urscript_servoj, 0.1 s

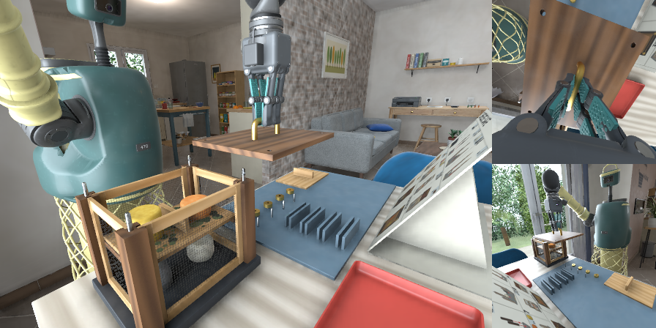R joints 139 25 47 93 -47 -75 -34, 759 -103 279, 0 -1 -100, 98 -19 1, 11. Torso joints 490. Base. Camera 970 -546 328, -49 82 -29, 86 50 -3
servoj([2.4218, 0.4334, 0.8220, 1.6264, -0.8173, -1.3172, -0.5910])
rq_move(230)
set_torso([0.490])
set_base([0.000, 0.000, 0.0000])

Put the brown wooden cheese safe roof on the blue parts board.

servoj([2.3779, 0.3505, 0.8505, 1.5490, -0.7978, -1.3106, -0.5744])
rq_move(255)
set_base([0.000, 0.000, 0.0002])
